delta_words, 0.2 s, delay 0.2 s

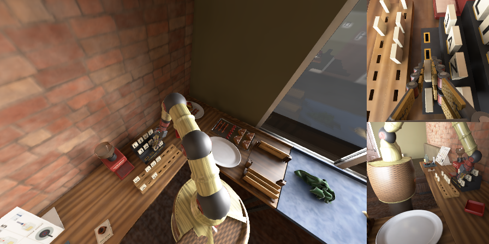R -240 946 531, -38 79 -48, -78 0 63, 13. Base. Camera 1046, 0 76 65, 100 0 0

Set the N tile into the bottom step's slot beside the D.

R down 7 tipaway 0 close 13 B500500500
